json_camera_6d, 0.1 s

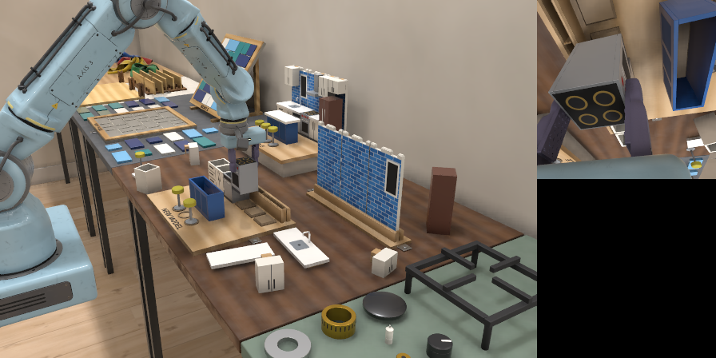R -82 -31 1245, 1 93 38, -88 19 -44, 49. Base. Camera 568, -2 -92 -38
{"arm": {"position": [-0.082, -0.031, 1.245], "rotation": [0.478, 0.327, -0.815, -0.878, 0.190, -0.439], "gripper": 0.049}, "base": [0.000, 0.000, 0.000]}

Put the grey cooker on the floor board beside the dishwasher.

{"arm": {"position": [-0.082, -0.006, 1.256], "rotation": [0.478, 0.327, -0.815, -0.878, 0.195, -0.437], "gripper": 0.043}, "base": [0.000, 0.000, 0.000]}
